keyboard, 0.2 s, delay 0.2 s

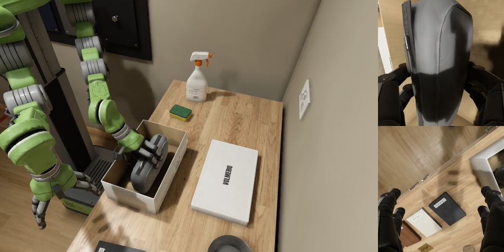R -304 624 314, 0 100 0, 78 0 63, 126, tips 18 -74 147, 18 74 147, -18 74 147, -18 -74 147. L -120 736 531, 53 83 -17, -79 56 25, 70, tips 18 48 149, 18 -38 148, -18 -39 148, -18 45 148. Camera 818, 2 71 70, 100 -3 0

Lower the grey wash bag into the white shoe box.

L> f1 x15
